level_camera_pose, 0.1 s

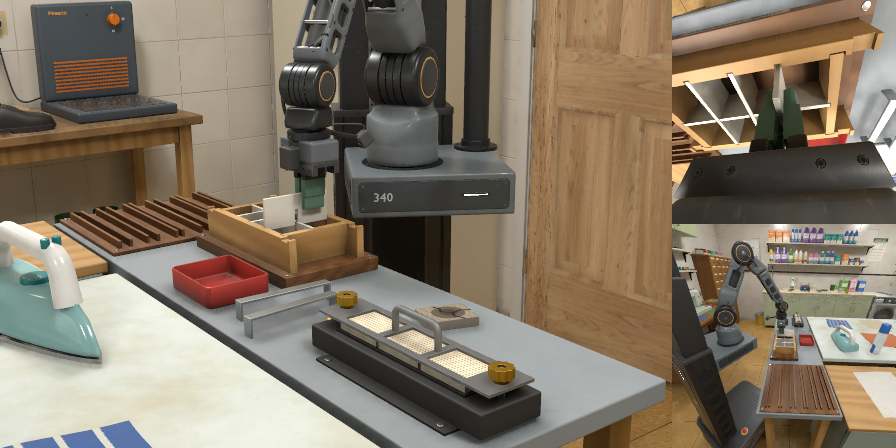R -49 363 1445, -1 100 -1, 57 0 -82, 5. Base. Camera 460, -1 27 96, 100 2 0
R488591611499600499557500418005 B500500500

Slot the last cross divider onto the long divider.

R488595611499600499557500418000
